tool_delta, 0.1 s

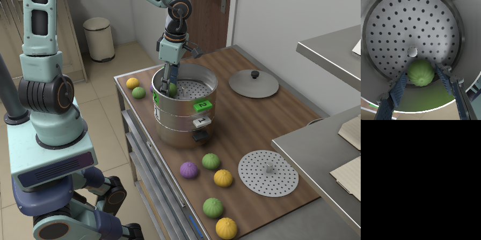R -45 596 836, -13 99 4, -32 0 -95, 68. Base. Camera 789, -1 67 75, 100 1 0

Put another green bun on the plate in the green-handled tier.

R494499467500501500500 B500500500
